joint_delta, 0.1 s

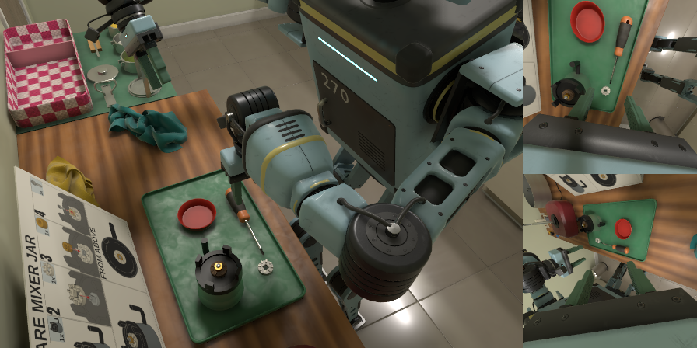R joints 117 67 -88 106 -50 77 30, 434 -245 313, -9 63 -77, 11 -76 -64, 60. L joints 106 22 -88 116 88 -93 -1, 368 39 192, 0 1 -100, -100 10 0, 55. Torso joints 465. Base. Camera 638 496 821, -36 -57 -73, -86 52 2

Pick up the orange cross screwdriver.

L472465466484457528521500
